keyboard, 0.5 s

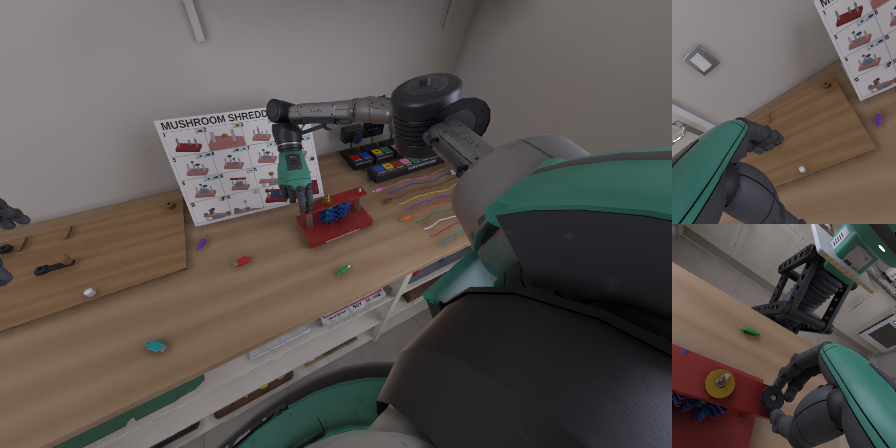R -76 407 446, 0 100 -1, 25 -1 -97, 16, tips 13 33 123, 24 68 125, 6 61 124, -10 41 57, -21 40 52. L -435 248 182, 0 100 0, 60 0 -80, 96, tips 15 12 123, 21 -106 124, 4 -106 125, -13 -107 122, -28 -104 102. Base. Head -37 46. Camera 527, 2 74 68, 100 -2 0

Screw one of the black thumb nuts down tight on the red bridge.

R> e12 x16 thumb 0 2 1 index 1 -2 0 middle 0 -1 0 ring 0 2 0 little 0 1 -1
